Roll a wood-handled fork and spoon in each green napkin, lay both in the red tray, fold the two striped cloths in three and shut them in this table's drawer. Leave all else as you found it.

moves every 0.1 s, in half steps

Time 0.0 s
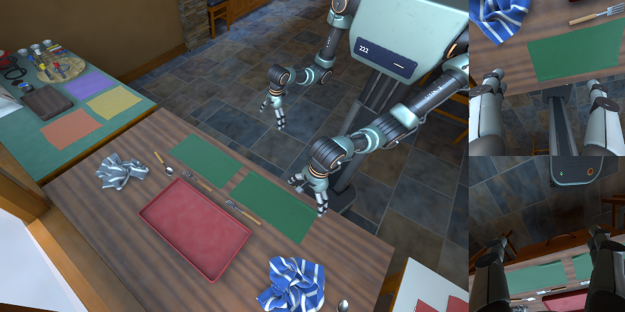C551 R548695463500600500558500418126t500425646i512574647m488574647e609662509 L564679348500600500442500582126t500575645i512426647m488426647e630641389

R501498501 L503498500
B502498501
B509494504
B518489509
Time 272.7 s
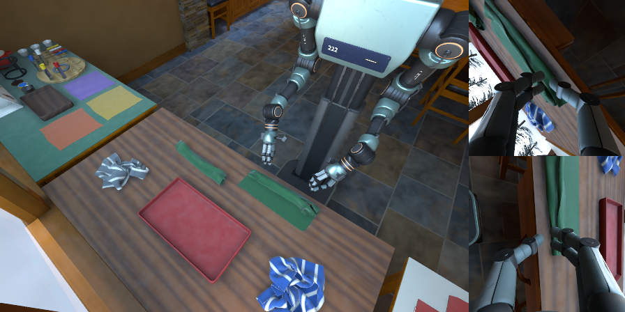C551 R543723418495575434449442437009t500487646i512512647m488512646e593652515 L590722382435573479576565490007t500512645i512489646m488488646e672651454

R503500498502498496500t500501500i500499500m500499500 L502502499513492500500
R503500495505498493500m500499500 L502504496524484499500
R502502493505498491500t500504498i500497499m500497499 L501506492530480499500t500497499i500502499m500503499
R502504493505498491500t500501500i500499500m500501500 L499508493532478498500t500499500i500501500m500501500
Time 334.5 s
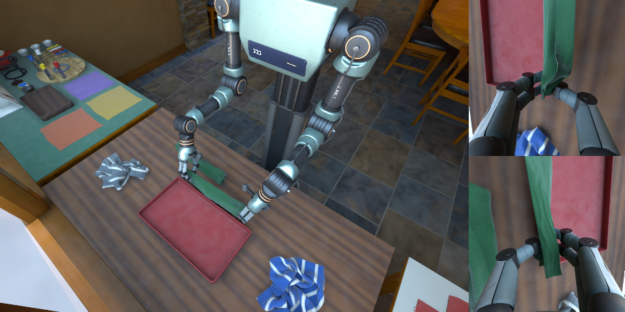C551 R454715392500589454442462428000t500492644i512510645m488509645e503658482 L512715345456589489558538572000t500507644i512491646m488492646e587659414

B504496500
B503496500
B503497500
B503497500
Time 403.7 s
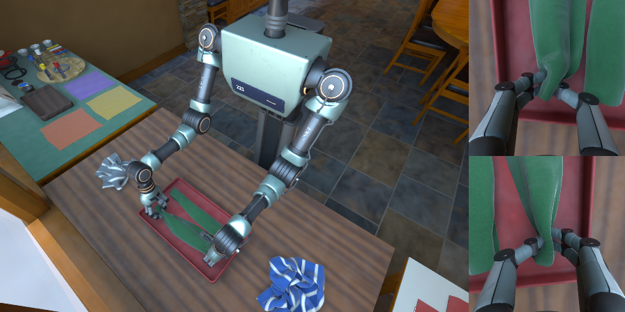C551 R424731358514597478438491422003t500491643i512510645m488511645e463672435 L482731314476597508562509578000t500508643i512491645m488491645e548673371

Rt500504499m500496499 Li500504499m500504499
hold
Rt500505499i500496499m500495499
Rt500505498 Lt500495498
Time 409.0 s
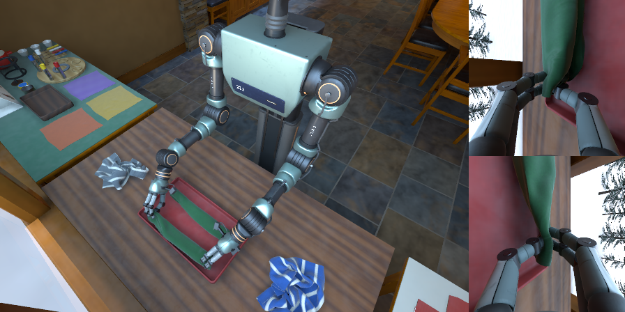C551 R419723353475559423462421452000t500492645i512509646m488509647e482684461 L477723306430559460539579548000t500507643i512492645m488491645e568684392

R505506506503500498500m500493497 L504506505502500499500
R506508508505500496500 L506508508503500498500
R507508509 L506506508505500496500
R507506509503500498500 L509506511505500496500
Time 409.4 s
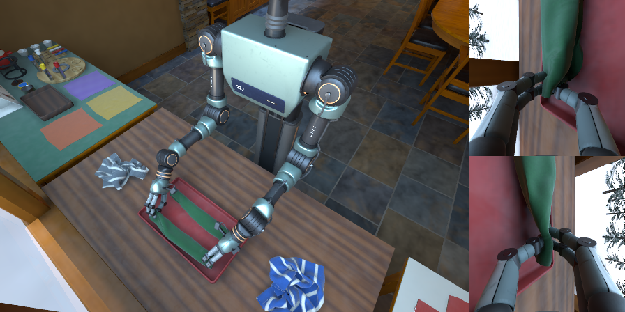C551 R420725354477561425460423450000t500493645i512509646m488509647e483684461 L478725308431562461540577550000t500507643i512492645m488491645e568684393

R510504513505500496500 L510504513505500496500
R511502514506500495500 L511502514505500496500
R514502515506500495500 L511500514505500496500
R513502513505500496500 L511502514505500496500
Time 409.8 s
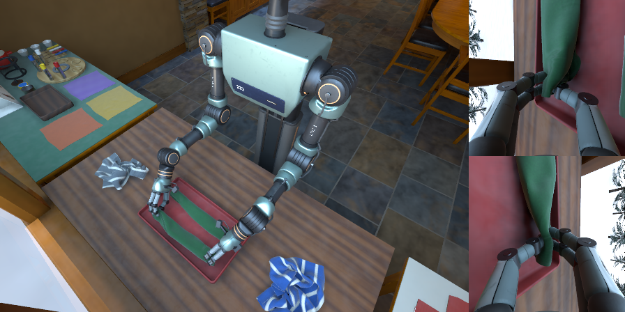C551 R423726356479565427458427447000t500493645i512509646m488509647e484684462 L480726310433565463542574553000t500507643i512492645m488491645e569684394

R511502511505500496500 L511504514506500495500
R510502513508500494500 L508502514508500494500
R509500511509500493500 L507502512509500493500
R507500509511500491500 L506502511511500491500
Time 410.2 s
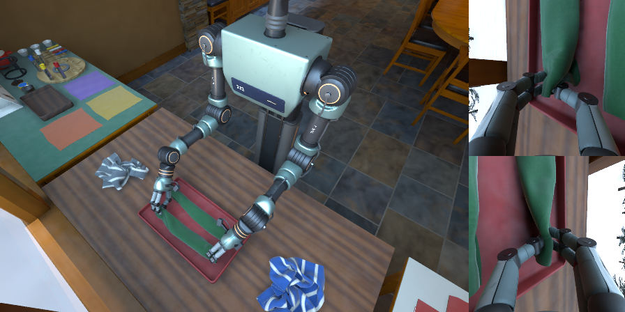C551 R425727359482570431454432443000t500493645i512509646m488509647e484684462 L482728313436570467546568557000t500507643i512492645m488491645e569684394

R509502508510500490500 L507502509513500490500
R509502508511500491500 L507500509511500491500
R507502509513500490500 L507500509511500491500
R506500508513500490500 L505500509511500491500
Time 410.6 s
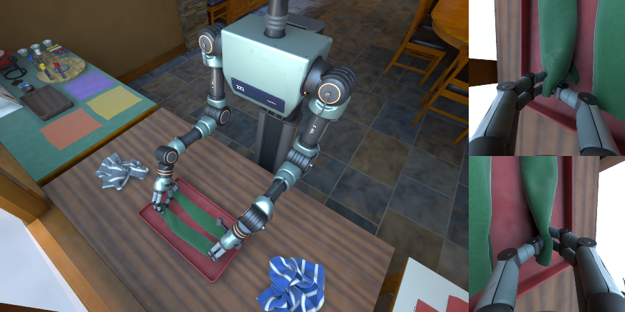C551 R426728360486576436450439438000t500493645i512509646m488509647e483684460 L483728314440576473549561562000t500507643i512492645m488492645e568684393

R505502506511500491500 L503502508511500491500
R505502503
L502500503503500498500
hold
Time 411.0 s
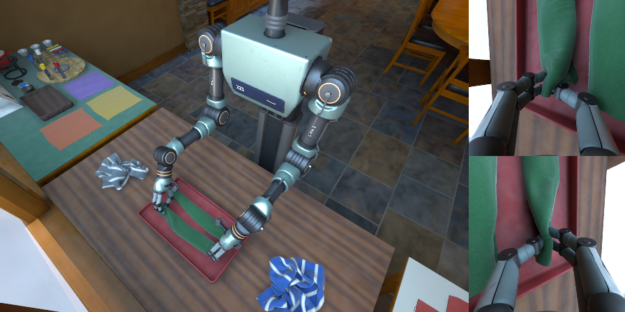C551 R427729361489579440448444435000t500493645i512509646m488509647e482684459 L484729315444579477552556565000t500507643i512492645m488492645e566684392

L501496502
hold
hold
R501498502503500498500t500505498i500495498m500495498 L501498502503500498500t500498499i500502499m500503499
R500496500506500495500t500498499i500500499m500500499 L501498502506500495500t500504502i500496501m500497501
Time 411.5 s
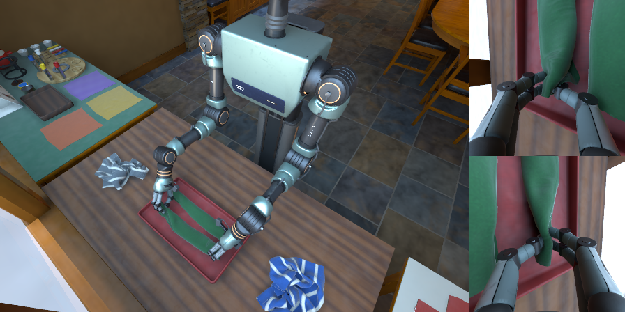C551 R427729361489580441448445435000t500492645i512509646m488509647e482684458 L484729315444580477552555565000t500507643i512492645m488492645e566684391

R500496500508500494500t500492501i500506500m500506500 L500498500508500494500t500508502i500493501m500494501
R498498501508500494500t500494501i500504500m500504500 L500498500507500492500t500509502i500492501m500492501
R501498502508500494500t500489501i500510501m500510501 L500498500505500493500t500509501i500492501m500492501
R501496502508500494500t500495500i500505500m500505500 L500498503506500495500i500495501m500495501
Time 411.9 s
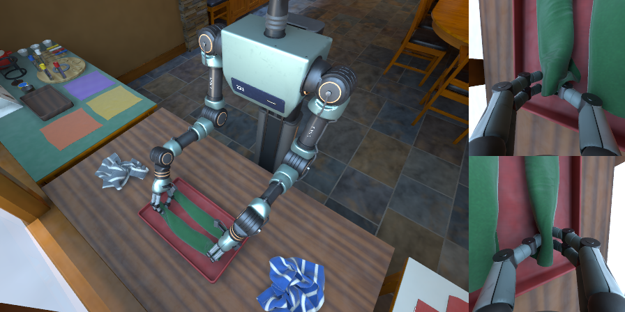C551 R427729361493584445446451432011t500485646i512514646m488514647e480683456 L484729315448583481555549568015t500516645i512485646m488485646e564683389

R500496500507500492500t500492500i500508500m500508500 L501498502508500494500t500507500i500493500m500493500
R500498500508500494500t500497500i500503500m500503500 L500496500508500494500t500504500i500496500m500496500
R500498500506500495500t500493500i500507500m500507500 L500496500508500494500t500506500i500494500m500494500
R501498502506500495500t500496500i500504500m500504500 L501498502506500495500
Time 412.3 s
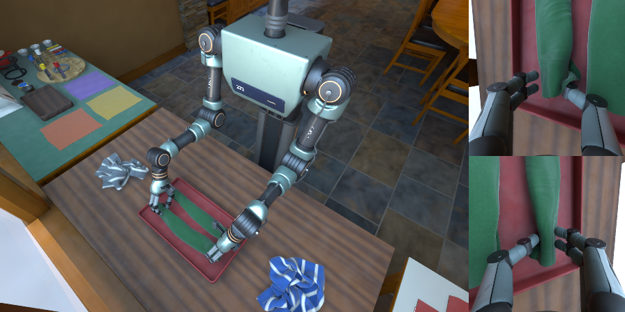C551 R427729361496586450444457430025t500478646i512520646m488520647e477682453 L483729315452586486556543570027t500523645i512479647m488479646e561682386

R501498502506500495500t500494500i500507500m500507500 L501498502506500495500t500505500i500494500m500494500
R500496500506500495500t500497500i500504500m500504500 L501496502506500495500i500496500m500496500
R500496500506500495500t500495500i500506500m500506500 L500496500506500495500t500505500i500495500m500495500
R501496502506500495500 L500496500506500495500i500496500m500496500
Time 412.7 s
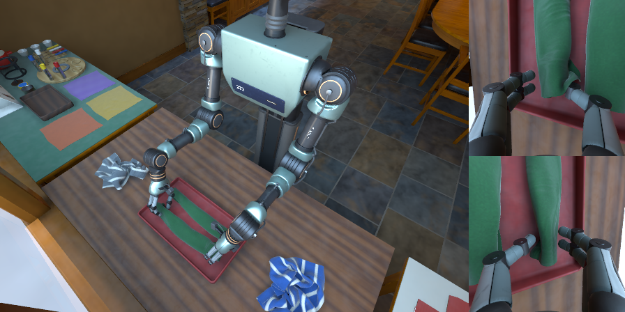C551 R427729361500589454442462428037t500472646i512527647m488527647e475681451 L484729315455589490558538572038t500528645i512473647m488473647e560681383

R501496502506500495500t500494500i500506500m500505500 L500496500506500495500t500505500i500495500m500495500
R500496500506500495500t500496500i500503500 L501496502506500495500
R501496502506500495500t500495500i500505500m500505500 L501496502506500495500t500505500i500495500m500495500
R501494502506500495500 L500494500506500495500
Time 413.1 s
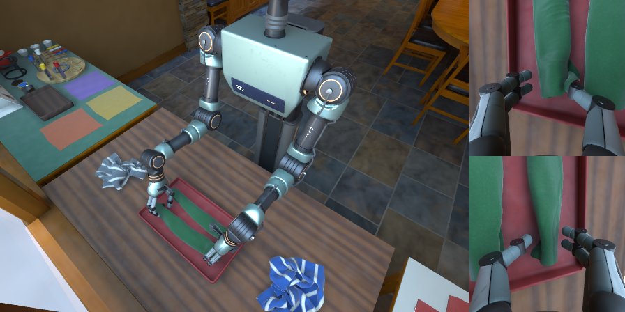C551 R427728361503591458441468426047t500467646i512532647m488531647e473680449 L483728315458591494559532574048t500533645i512468647m488468647e558680381

R500494500506500495500t500495500i500505500m500506500 L501496502506500495500t500505500i500495500m500495500
R500494500506500495500m500504500 L501494502506500495500
R501492502505500496500t500496500i500504500m500504500 L501492502505500496500t500504500i500496500m500496500
R501488502503500498500t500497500i500503500 L500486500502500496500i500497500m500497500
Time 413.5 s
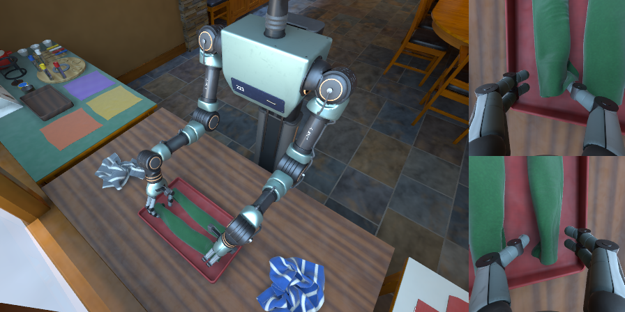C551 R427727361506592462440473425057t500462646i512536647m488536647e471679446 L483727315461592498560527575057t500537645i512464647m488464647e556679379

R501482502503500498500m500502500 L501482502502500496500
R501476502505500496500t500498500i500502500m500502500 L500474500503500498500t500502500i500498500m500498500
R500470500506500498500 L501470502505500496500
R500466500504500499500t500498500i500502500m500502500 L500468500503500495500t500502500i500498500m500498500
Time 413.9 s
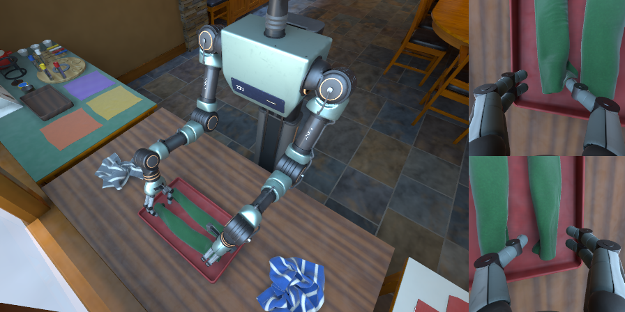C551 R427723361508593465439477424061t500460646i512538646m488539647e470678444 L484723315464593500561524576061t500540645i512462647m488462647e555678377

R501464502504500499500t500499500 L501466502
R502462503i500501500 L501462502502500496500i500499500m500499500
R502458509501500502500 L508458504499500498500
R502454519499502506500t500501500i500499500m500499500 L518454506494498499500t500499500i500501500m500501500
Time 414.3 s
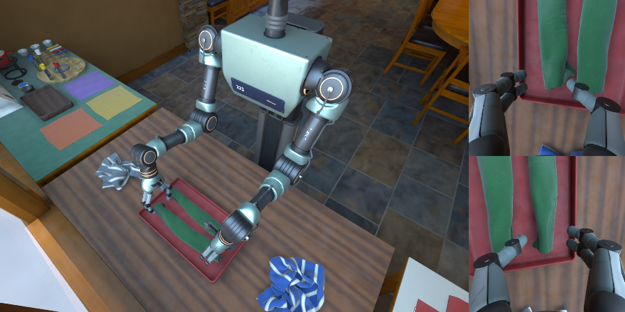C551 R427716361508594467439478424063t500459646i512539646m488540647e470677443 L484716315466594501561522576063t500541645i512461647m488460647e553677376

R503448533499502508500 L531450511492498499500
R505442545500502510500 L544442514492498499500
R502438554500502510500t500504500i500497500m500497500 L552438515492498499500t500496500i500503500m500503500
R502438554499502508500t500501500i500499500m500499500 L554438514492498499500t500499500i500501500m500501500
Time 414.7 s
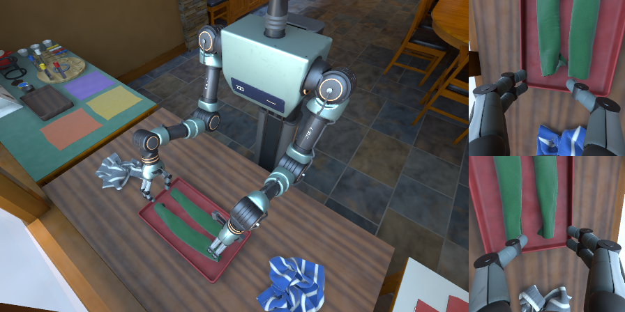C551 R427704369501594466439474425061t500460646i512538647m488539647e473680447 L492705317466594494560526576061t500540645i512461647m488461647e557679379

R501460537 L536460510
R501486514 L514484505
hold
hold
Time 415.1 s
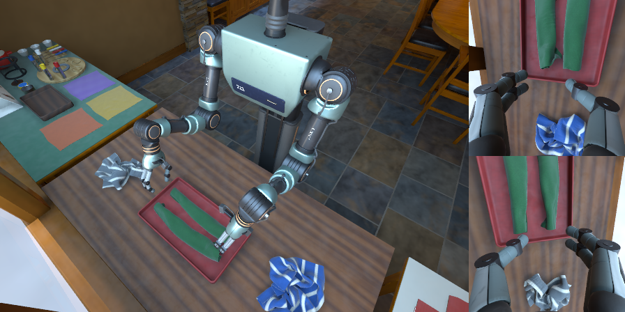C551 R427699374499594466440472425060t500461646i512538647m488538647e472680449 L497700318467594492560528575060t500539645i512462647m488462647e560680379

hold
hold
R502496503
R502498503 L502498503
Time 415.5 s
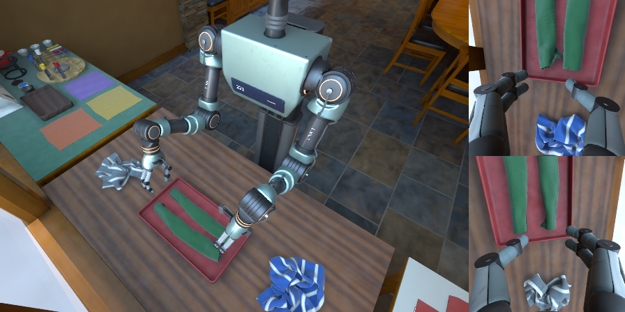C551 R427699374499594466440472425060t500461646i512538647m488538647e472680449 L497700318467594492560527575060t500539645i512462647m488462647e560680379

hold
L501498502
hold
hold
L530504484498500494500t500501500i500499500m500499500
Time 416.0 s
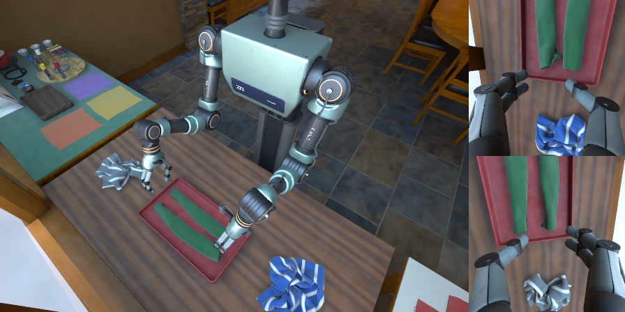C551 R427699374499594466440472425060t500461646i512538647m488538647e472680449 L497700318467594492560527575060t500539645i512462647m488462647e560680379

L562512466498498491500t500502500i500498500m500498500
L581516454497498490500
L581516454497498490500t500502500i500498500m500498500
L579514455497498490500
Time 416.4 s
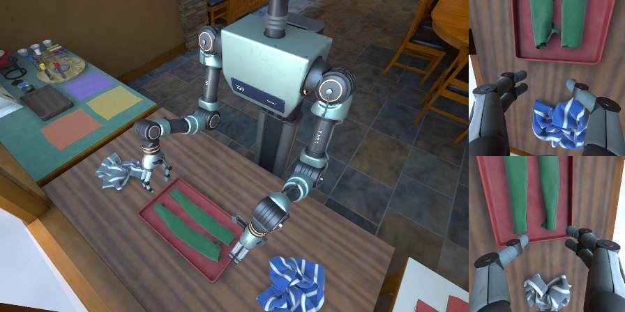C551 R427699374499594466440472425060t500461646i512538647m488538647e472680449 L508702311472596490561525575063t500540645i512461647m488461647e573680371

L576514458497498490500t500502500i500498500m500498500
L576514458497498490500
L578516457497498490500t500502500i500498500m500498500
L578516457497498490500
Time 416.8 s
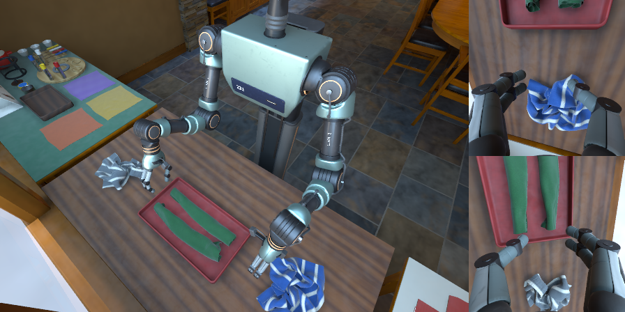C551 R427699374499594466440472425060t500461646i512538647m488538647e472680449 L526706301481597488561521576066t500542645i512459647m488459647e588676364

L578516457497498490500t500502500i500498500m500498500
L576516458499498488500
L573514460497498490500
L544506475
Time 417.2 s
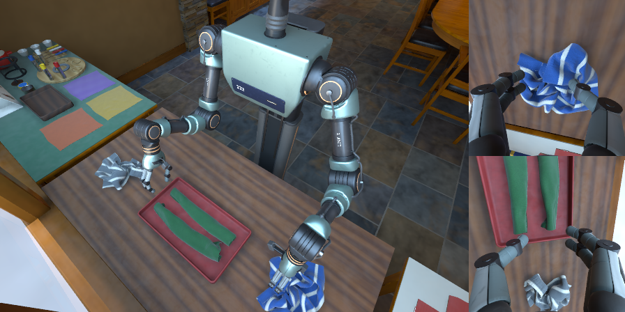C551 R427699374499594466440472425060t500461646i512538647m488538647e472680449 L542710292488598487562518577069t500544645i512458647m488458647e599671359

L517500492
hold
hold
L500498503
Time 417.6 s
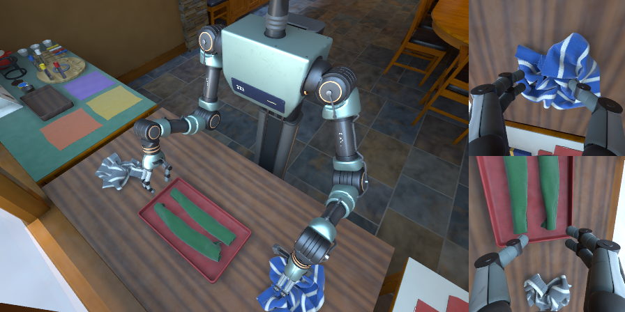C551 R427699374499594466440472425060t500461646i512538647m488538647e472680449 L544710290489598486562518577070t500544645i512457647m488457647e601670358

L501498502500502500500t500499500i500501500m500501500
L500498497501514502500
L497498492501528504500i500501500
L495498491501536507500t500495500i500503500m500503500
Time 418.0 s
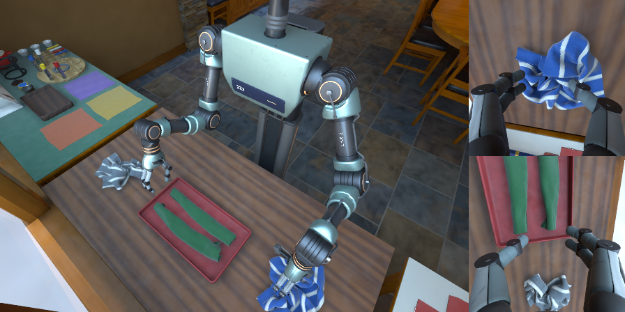C551 R427699374499594466440472425060t500461646i512538647m488538647e472680449 L544710290486598488569518570068t500543645i512458647m488458647e602669357

L497498490500538510500t500497500
L499498493500538510500t500494500i500505500m500505500
L498498494499536508500t500499500i500502500m500502500
L499498496501538507500t500495500i500503500m500503500
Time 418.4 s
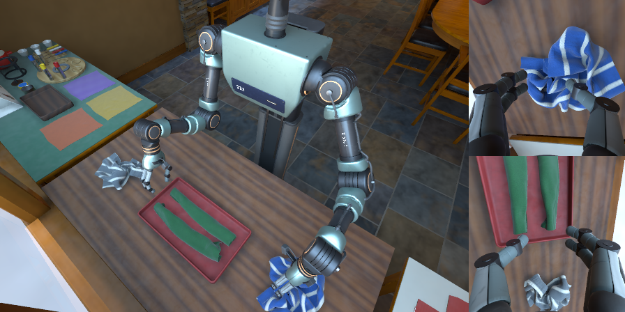C551 R427699374499594466440472425060t500461646i512538647m488538647e472680449 L543711287477597493584523550060t500539645i512462647m488462647e604666355

R500498503 L499498496502536509500t500499500i500501500m500501500
L500498497502536509500t500496500i500503500m500503500
L500500497499536508500t500500501i500501500m500501500
L502500499499538508500t500496500i500503500m500503500
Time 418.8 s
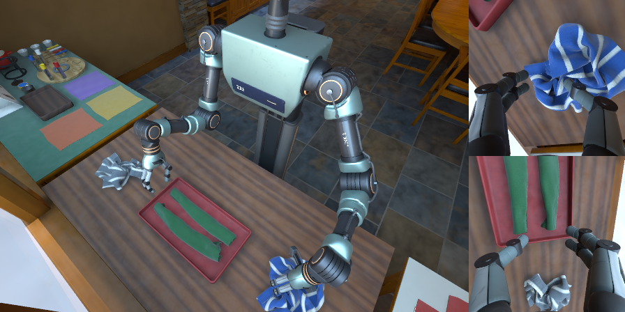C551 R427699374499594466440472425060t500461646i512538647m488538647e472680449 L543711286471596501592528526055t500536645i512464647m488464647e604664352

L502500499501538507500t500499500i500501500m500501500
L502500499502536509500t500496499i500503499m500503499
L500500500502536509500t500499500i500501500m500501500
L502500499501538507500t500496500i500503500m500503500
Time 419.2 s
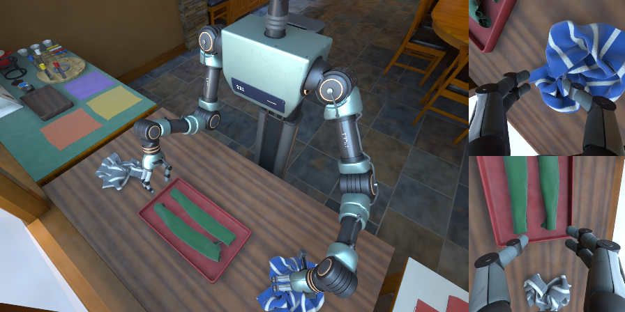C551 R427699374499594466440472425060t500461646i512538647m488538647e472680449 L543711286467594509594533505051t500533645i512466646m488465646e602663350

L501500502499538508500t500499500
L501502502497534512500t500497500i500503500m500503500
L504506505497534515500t500500501m500503500
L507508505496534518500t500497500i500502500m500502500
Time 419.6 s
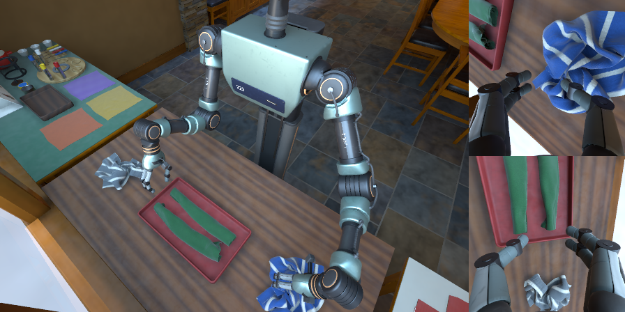C551 R427699374499594466440472425060t500461646i512538647m488538647e472680449 L544712286462591518588541478046t500531646i512468647m488468647e600662347

L508510507496534521500t500499500i500503500m500502500
L509512508496532521500t500496499m500502500
L510514510496532518500t500499500i500503500m500503500
L509516511496534518500t500496500
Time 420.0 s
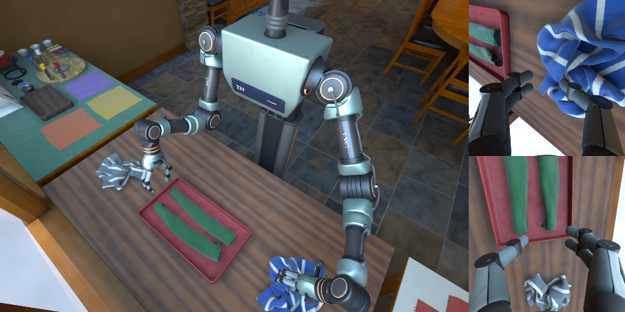C551 R427699374499594466440472425060t500461646i512538647m488538647e472680449 L545715287455586525576551459041t500529645i512470647m488470647e600661346

L509516511496532518500t500501500
L505510509496520511500
L502502506
hold
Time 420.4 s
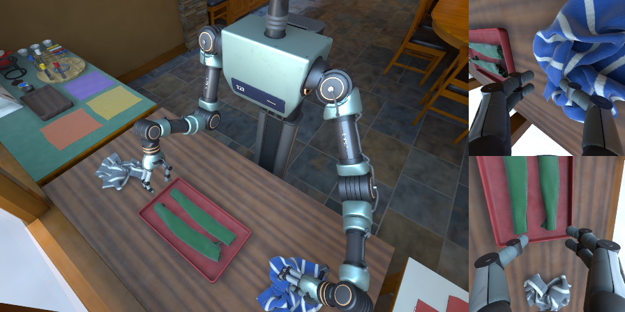C551 R427699374499594466440472425060t500461646i512538647m488538647e472680449 L546718289452582532562557446040t500529645i512472647m488472646e599661346

hold
hold
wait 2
L498496501
hold
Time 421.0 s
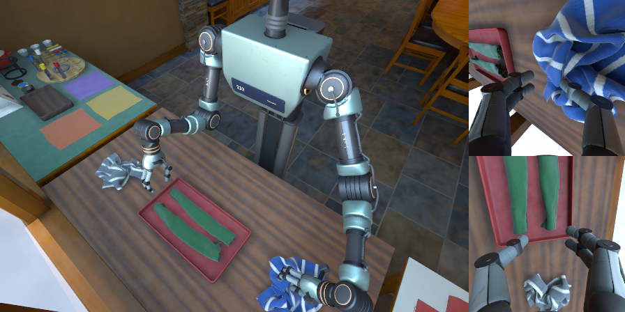C551 R427699374499594466440472425060t500461646i512538647m488538647e472680449 L546718288452582531562557446040t500529645i512472647m488472646e599661346

hold
hold
L479496493489504496500
L462494484477508493500
L452492481471510492500
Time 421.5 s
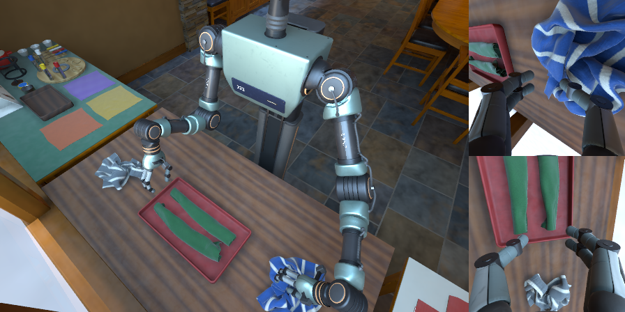C551 R427699374499594466440472425060t500461646i512538647m488538647e472680449 L543717286455585526562551440040t500529645i512472647m488472646e596662346

L456494483470510491500
L460498485474508490500
L463504488478508492500
L466510489481506492500
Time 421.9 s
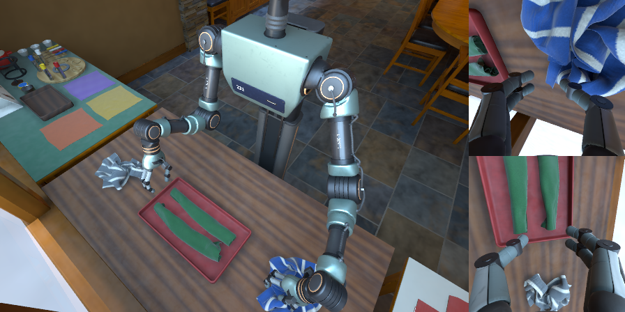C551 R427699374499594466440472425060t500461646i512538647m488538647e472680449 L534718283462592513560535428040t500529645i512472647m488472646e590665347

L468516492480506490500
L471522495480506490500
L476524499481506492500
L484514500486504495500
